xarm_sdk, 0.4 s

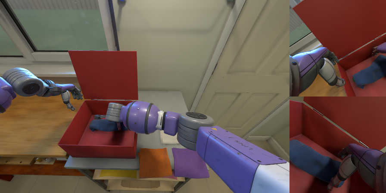R 475 140 906, 0 4 -100, 100 0 0, 96, tips 15 -9 124, 21 102 125, 4 103 126, -13 103 122. L 472 340 1055, 0 -8 -100, -100 1 0, 60, tips 15 -10 124, 21 -85 126, 4 -84 125, -13 -85 121. Base. Head 0 42. Camera 86 0 1442, 74 0 -67, 0 -100 0
right.set_servo_cartesian([475.3, 139.7, 906.1, 179.9, -2.4, 90.1])
right.set_gripper_position(850)
right.move_thumb(14.9, -9.1, 123.9)
right.move_index(21.3, 102.4, 125.0)
right.move_middle(4.0, 102.5, 125.6)
right.move_ring(-12.8, 103.4, 121.7)
left.set_servo_cartesian([472.1, 340.4, 1055.4, -179.9, -4.7, -90.4])
left.set_gripper_position(530)
left.move_thumb(14.9, -9.6, 124.4)
left.move_index(20.9, -84.6, 125.8)
left.move_middle(3.9, -84.2, 125.2)
left.move_ring(-12.7, -85.1, 121.3)
base.move(0.0, 0.0, 0.0)
head.move(-0.1, 41.9)

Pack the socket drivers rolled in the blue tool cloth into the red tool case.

right.set_servo_cartesian([477.2, 136.4, 880.8, 180.0, -3.4, 90.0])
right.move_thumb(14.9, -8.5, 124.3)
right.move_index(21.3, 102.3, 125.4)
right.move_middle(4.0, 102.8, 125.6)
right.move_ring(-12.8, 103.7, 121.1)
left.set_servo_cartesian([472.2, 340.3, 1055.4, -179.9, -4.8, -90.4])
left.move_thumb(15.1, -9.1, 124.4)
left.move_index(20.9, -84.4, 125.8)
left.move_middle(3.8, -84.0, 125.2)
left.move_ring(-12.7, -85.0, 121.3)
base.move(0.0, -0.2, 0.0)
